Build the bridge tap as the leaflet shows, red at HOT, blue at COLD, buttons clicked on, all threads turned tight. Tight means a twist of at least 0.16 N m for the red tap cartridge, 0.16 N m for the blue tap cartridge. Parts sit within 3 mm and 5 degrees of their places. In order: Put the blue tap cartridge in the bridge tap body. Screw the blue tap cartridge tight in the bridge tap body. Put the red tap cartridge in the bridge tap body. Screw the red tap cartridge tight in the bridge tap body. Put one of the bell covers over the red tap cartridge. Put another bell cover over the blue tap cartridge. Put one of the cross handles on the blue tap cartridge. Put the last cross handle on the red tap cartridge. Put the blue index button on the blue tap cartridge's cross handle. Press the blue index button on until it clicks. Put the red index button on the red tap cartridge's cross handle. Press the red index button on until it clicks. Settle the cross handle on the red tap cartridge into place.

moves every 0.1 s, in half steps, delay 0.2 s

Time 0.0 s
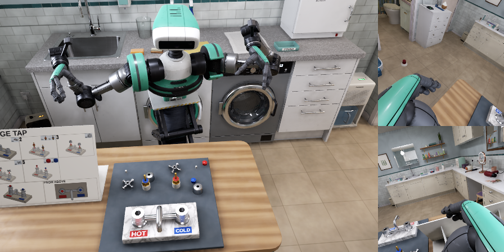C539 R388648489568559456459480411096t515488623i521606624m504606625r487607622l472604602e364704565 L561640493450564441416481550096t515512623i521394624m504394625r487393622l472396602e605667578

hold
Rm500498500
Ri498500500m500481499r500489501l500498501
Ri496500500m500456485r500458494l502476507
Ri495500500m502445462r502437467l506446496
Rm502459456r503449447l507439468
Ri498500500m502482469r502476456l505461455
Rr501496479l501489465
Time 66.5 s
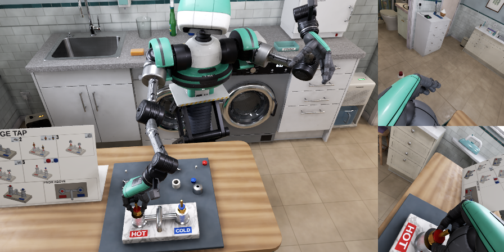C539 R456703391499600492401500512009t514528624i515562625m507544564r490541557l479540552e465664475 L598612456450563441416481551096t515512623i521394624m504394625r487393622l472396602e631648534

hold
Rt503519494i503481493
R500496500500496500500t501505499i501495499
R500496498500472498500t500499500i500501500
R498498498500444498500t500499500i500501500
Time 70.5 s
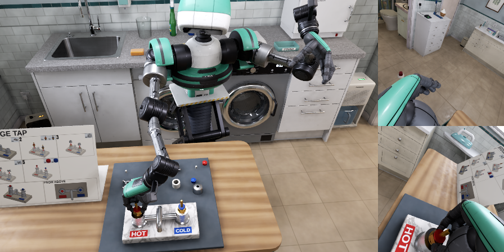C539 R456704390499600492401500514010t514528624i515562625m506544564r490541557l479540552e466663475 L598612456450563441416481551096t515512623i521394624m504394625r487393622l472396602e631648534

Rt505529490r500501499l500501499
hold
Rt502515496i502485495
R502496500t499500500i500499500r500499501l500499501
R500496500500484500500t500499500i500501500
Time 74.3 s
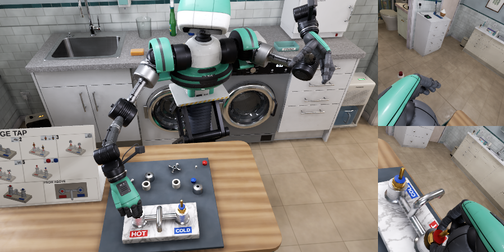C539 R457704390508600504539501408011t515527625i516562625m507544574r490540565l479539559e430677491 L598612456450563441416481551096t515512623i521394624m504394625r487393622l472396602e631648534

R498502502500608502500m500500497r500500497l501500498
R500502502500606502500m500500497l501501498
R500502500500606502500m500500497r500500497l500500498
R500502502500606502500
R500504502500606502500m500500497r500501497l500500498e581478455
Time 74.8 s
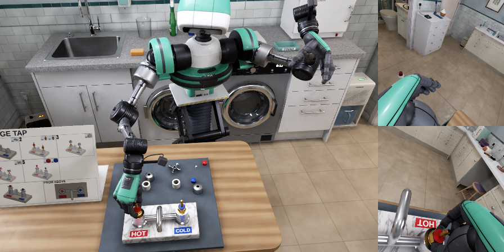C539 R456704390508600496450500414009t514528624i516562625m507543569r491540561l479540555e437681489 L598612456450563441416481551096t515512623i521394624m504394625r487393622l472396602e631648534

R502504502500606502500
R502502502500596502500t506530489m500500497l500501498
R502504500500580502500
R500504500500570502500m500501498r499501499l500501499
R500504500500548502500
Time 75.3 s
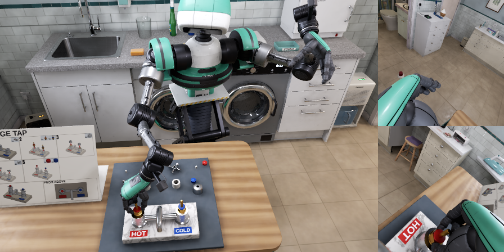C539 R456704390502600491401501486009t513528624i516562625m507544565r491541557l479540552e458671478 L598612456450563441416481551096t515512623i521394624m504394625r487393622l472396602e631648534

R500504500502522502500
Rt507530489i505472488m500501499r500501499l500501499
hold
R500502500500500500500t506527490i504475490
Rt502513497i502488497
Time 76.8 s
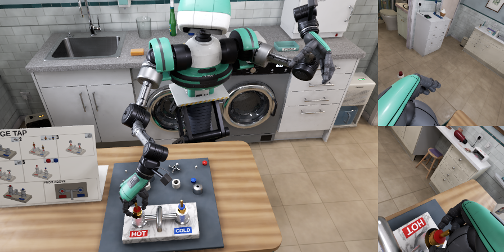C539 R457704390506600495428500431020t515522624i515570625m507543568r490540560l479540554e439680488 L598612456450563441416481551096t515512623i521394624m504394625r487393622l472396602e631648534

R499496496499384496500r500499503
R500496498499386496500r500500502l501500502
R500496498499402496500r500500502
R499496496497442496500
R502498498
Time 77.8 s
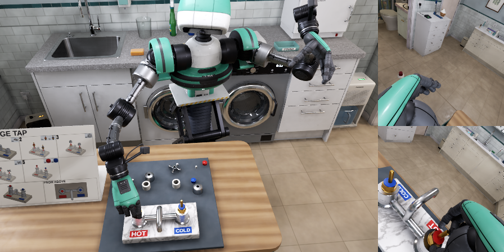C539 R457703390508600503539500408019t515523624i516571625m506544574r490541566l479539560e430676490 L598612456450563441416481551096t515512623i521394624m504394625r487393622l472396602e631648534

R500502500502490500500t500505500i500496500
Rt500499500i500495500
R500502500500506500500t500499500
R500504500500542500500i500495500
R498502502500580502500t501508499i501495499
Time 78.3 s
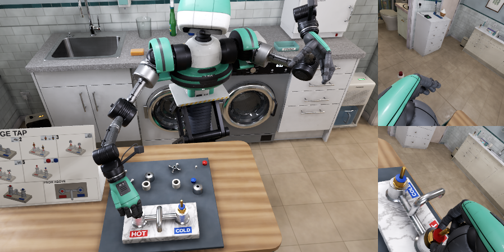C539 R457703390507600505552500415013t515526625i515565625m506544574r490541566l479539560e432674488 L598612456450563441416481551096t515512623i521394624m504394625r487393622l472396602e631648534

R498500502498600502500t502519495i503485495m500500497r500500497l500500498
R498500502498604500500t503529490i504475489
R500500502498606500500t503530488i504473487m500500497l501500497
R500500500500606500500t503530489i505472488m500500497r500500497l501501497
R500498500500606500500m500500497
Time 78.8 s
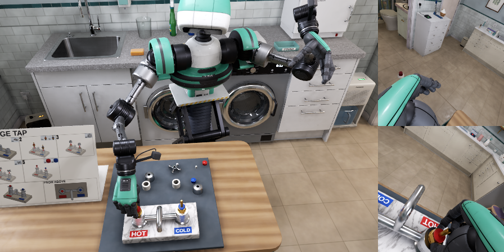C539 R457704390508600498480500402010t515528624i515563625m506544572r490541564l479539558e431680492 L598612456450563441416481551096t515512623i521394624m504394625r487393622l472396602e631648534

R502498500500604500500m500500497r500500497l500500498
R502500500500604502500t507531488m500500497r500500497l500500498e584472451
R502500502500604502500
R502500502500592502500t509531488m500500497r499501497l500501498
R502500500502576502500
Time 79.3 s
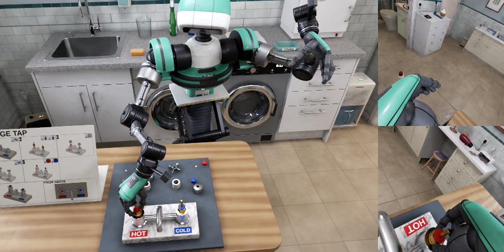C539 R456704390504600492409500458009t511528624i518562625m506544567r491540560l479539554e450676482 L598612456450563441416481551096t515512623i521394624m504394625r487393622l472396602e631648534

R502500500502566500500t510530488m501500497l500501498
R500500500502544500500
R500500500m500501498r500501499l500501499
hold
R500500498500500500500
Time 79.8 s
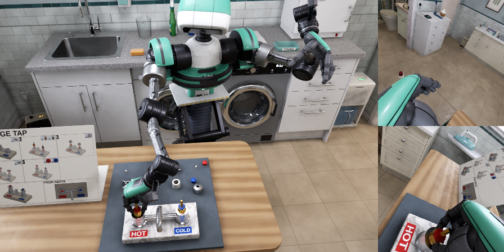C539 R457704391499600491401500514009t513529624i518563625m507544564r490541557l478541552e466663475 L598612456450563441416481551096t515512623i521394624m504394625r487393622l472396602e631648534

Rt510530488r500501499
hold
Rt509525492i502476490
R498498498t503510498i500491497
R497498496500496498500t499500500i499500500r500499500
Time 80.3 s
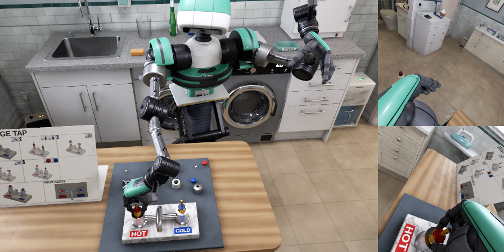C539 R457704391498600491401499514010t514529624i518563626m506545563r490543556l478541551e466663475 L598612456450563441416481551096t515512623i521394624m504394625r487393622l472396602e631648534

R497498496500474498500t499499500i496502500
R500500498502450498500t500499500i499502500
R498502502502436500500t501498500i500502500
R498500502502422500500t500495500i499505500m500500501r500500501l500500501
R498498500500402498500t501495500i498505500m500499506r500499502e401546545
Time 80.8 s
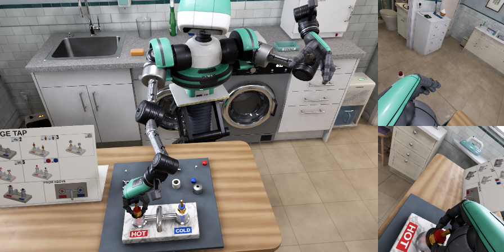C539 R457704390501600491400500491013t513526625i519565626m506545563r490542556l478541551e457673479 L598613456450563441416481551096t515512623i521394624m504394625r487393622l472396602e631648534

R498498498500388498500t501497500i497504500r500499506l501498505
R498498498500384498500t502500500m500500506r500499505l500499503
R499496496502384498500m500500506l501497504
R501494496502384498500r500500502l501498503
R501494496499384496500m500499503r500500502l501499503
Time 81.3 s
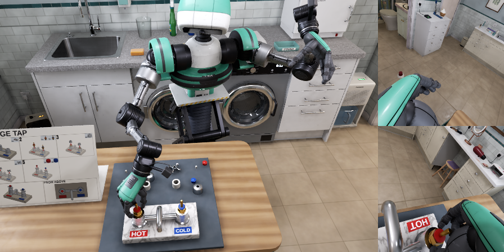C539 R456704390506600496447500415020t514522625i516570626m506544569r490540562l478540555e434680490 L598612456450563441416481551096t515512623i521394624m504394625r487393622l472396602e631648534

R499496496499386496500m500500502r500500502
R499494496497410496500r500500502
R502494498497452496500r500500502l500501501
hold
hold
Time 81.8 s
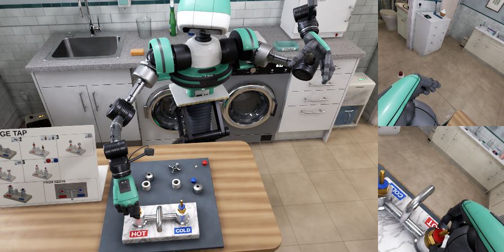C539 R457703390507600503535500406019t515523625i516571626m506544574r490540565l479539558e429676490 L598612456450563441416481551096t515512623i521394624m504394625r487393622l472396602e631648534

R500500500
R500502500502484498500t500506500i499494500
R500502500502452500500
R502500498500444500500t500506500i500493500
R502500498500466500500t500505500i501493500
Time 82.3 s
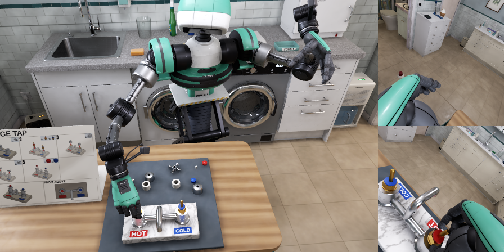C539 R457703390508600504545500411015t515525625i515568626m506544574r490540566l479539559e431674488 L598612456450563441416481551096t515512623i521394624m504394625r487393622l472396602e631648534

R500502500500488500500t500500499i501493500
Rt500506498i501494498
R498504500500520500500t501517495i503483494m500500498r500500498l500500499
R496504501500564500500t502528491i504474489m500500497r500500497l500500497
R496502503500596500500t503532488i505471486l501500497
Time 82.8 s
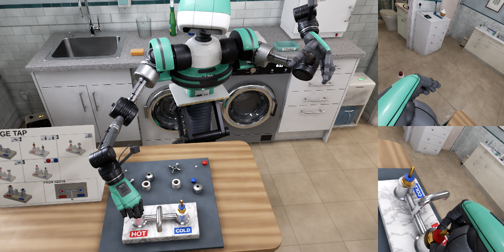C539 R457704390506600506563500422011t515526624i516562626m506544574r490540566l479539559e433672486 L598612456450563441416481551096t515512623i521394624m504394625r487393622l472396602e631648534

R499504504500610500500m500500497r500500497
R503504504498612502500t508529489i498470485m500500497r500500497l501501498
R498504502498612502500t510529489i502470486m500500497l500500498
R498504502500612502500m500500497r500500497l500500498
R500506502500612502500t508530488m500500497l500500498
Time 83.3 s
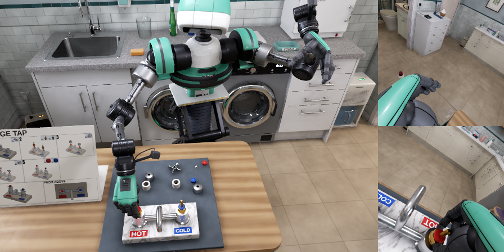C539 R457704390508600498482500402009t512529624i516562626m506544569r490540561l479540555e431680492 L598612456450563441416481551096t515512623i521394624m504394625r487393622l472396602e631648534

R502506502500612502500m500500497r500501497l500501498
R502506502500612502500
R504506501500606502500i504471486m500500497l500501498e594458451
R504506501500590502500t507531488r499501498
R502506500500576502500
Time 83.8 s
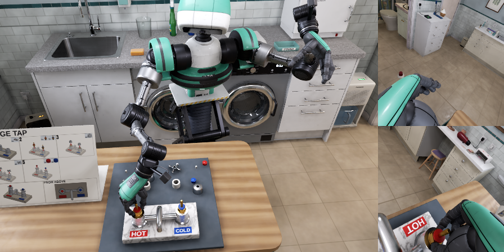C539 R456704391504600492408501462009t514529624i517562626m506544565r490541558l479541552e452676481 L598612456450563441416481551096t515512623i521394624m504394625r487393622l472396602e631648534

R502506502500562502500t507530489i505471487m500501499r499501499l500501499
R502506502500538502500
hold
hold
R500504498t504527490i504473488r500501500
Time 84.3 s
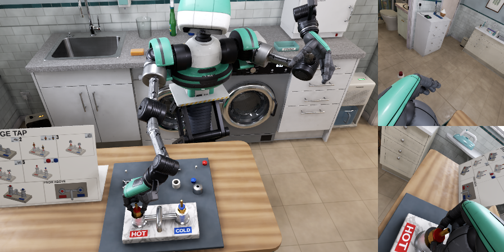C539 R457704391499600491401500514009t516529624i516562626m506545563r490542556l478542551e465664475 L598612456450563441416481551096t515512623i521394624m504394625r487393622l472396602e631648534

R500504498502496500500t502513497i501487496
R499502496502472500500t500499500i501500500r500499500
R500502498500448500500i501501500r500499500
R498500498500434500500t500498500i501501500
R496498499500420500500t500498500i500501500e414552537
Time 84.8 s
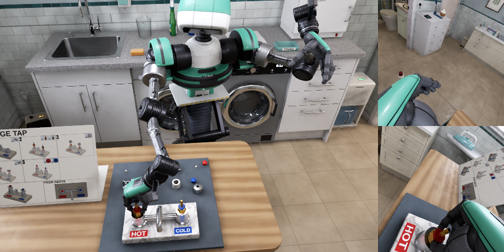C539 R457704391500600492400500501012t516528624i516564626m506545563r490542556l478542551e460670478 L598612456450563441416481551096t515512623i521394624m504394625r487393622l472396602e631648534

R498496498500402498500t499496500i500502500
R498498500500388498500t499494500i500506499m500499505r500500503l500498504
R498496498500384498500t497495500i499505499m500499506r500499503l500499503
R498496498500382498500t498499500m500500506r500499507l501498506
R499496496500382498500t499502500i499500500m500500506l501499503
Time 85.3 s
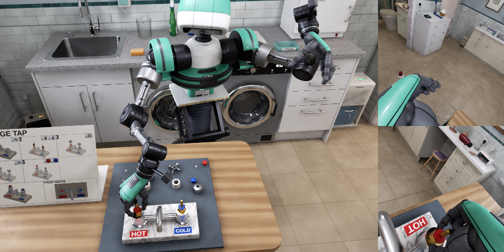C539 R457704390506600495432500426020t516522624i516569626m506544565r490541558l478541553e437680489 L598612456450563441416481551096t515512623i521394624m504394625r487393622l472396602e631648534

R499496496500386498500m500500505
R501496496499388496500m500500502r500500502l500500502
R500496498497412496500m500500502r500500502l501499502
R500496498497454496500r500500502l500500502
Rl500500502
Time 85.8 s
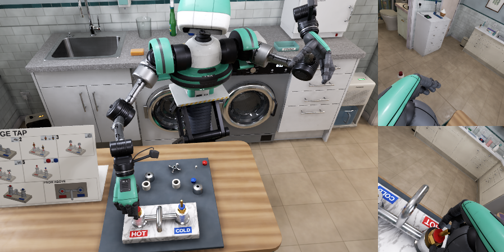C539 R457704390507600503527501404019t515523625i515571625m506544572r490540564l478539557e429676491 L598612456450563441416481551096t515512623i521394624m504394625r487393622l472396602e631648534

Rr500500501l500500501
hold
R500500500500498500500t500505500i500495500
R500502500500492500500
R502502502500490500500t500505500i500495500
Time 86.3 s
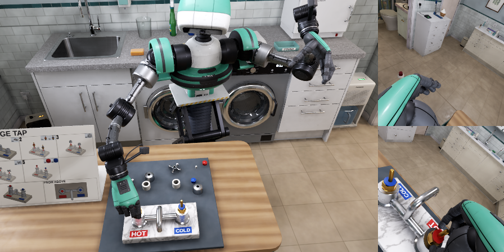C539 R457703390508600504539500408018t515524625i515570625m507544574r490540566l478539559e430676490 L598612456450563441416481551096t515512623i521394624m504394625r487393622l472396602e631648534

R502502502t500500499i500495500
R500502500t500499500i500495500
Ri500495500
R500502500500524500500t501507499i501494498
R498504502500568502500t502519495i503484494m500500498r500500497l501501498e497530521
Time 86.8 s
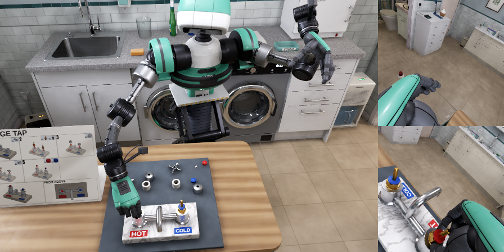C539 R457704390508600504543500410013t515525625i515563626m507544574r490540566l478539559e430675490 L598612456450563441416481551096t515512623i521394624m504394625r487393622l472396602e631648534

R497504504500602502500t503529490i505475489m500500497
R499502504500616500500t504530489i505473488m500500497r500500497l501501497
R501502504500618500500i506472488m500500497r500500497
R501502504500620502500m500500497l500500498
R501502504500620502500i505473488m500500497r500500497l500500498
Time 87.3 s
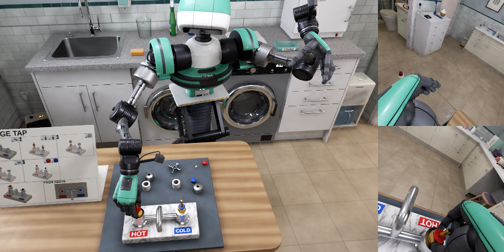C539 R457704390509600497461501408009t515528624i515562625m507544571r490540562l479540556e434682491 L598612456450563441416481551096t515512623i521394624m504394625r487393622l472396602e631648534

R503502504500620502500m500500497l500500498
R503502504501612504500m500500497r500501497l500501498
R504502503503594504500
R502502502502578502500i504472487m500500497r500501497l500501498
R502502502502566500500
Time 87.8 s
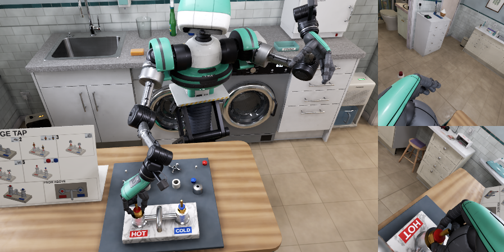C539 R456704391502600491401500483009t514528624i517562625m507544566r490541559l478541553e457675480 L598612456450563441416481551096t515512623i521394624m504394625r487393622l472396602e631648534

R502502502500540500500
Rt506528489i505473488m500501498r500501499l500501499
R500502502
hold
R500502502502500500500
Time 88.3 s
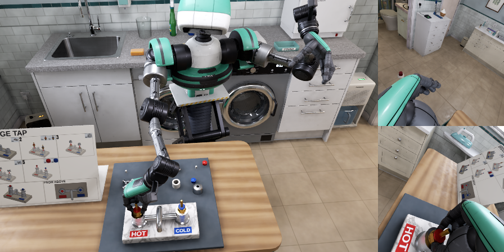C539 R456704391499600491401500514010t515528624i515562625m507545563r490542556l478542551e466664475 L598612456450563441416481551096t515512623i521394624m504394625r487393622l472396602e631648534

hold
hold
R500500500t501520494i504480493r500501500
R500500500500494500500t500506499i501494499r500501500
R500500498500470500500t500499500i500501500r500499500
R498500498500444500500t500499500r500499500
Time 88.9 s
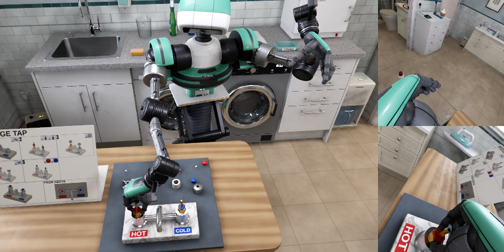C539 R456704391499600492401500514010t517528624i516562625m507545562r490543556l478542551e466665475 L598612456450563441416481551096t515512623i521394624m504394625r487393622l472396602e631648534

R498500498500428500500t500498499i500501499e424566534
R498500498500414498500t499498500i500501500
R498498498500396498500t499495500i500505500m500500502r500500502l500499501
R498496498500386498500t498496500i500506500m500499507r500500504l501498503
R500496498500384498500t498497500m500498507r500499503l501498506
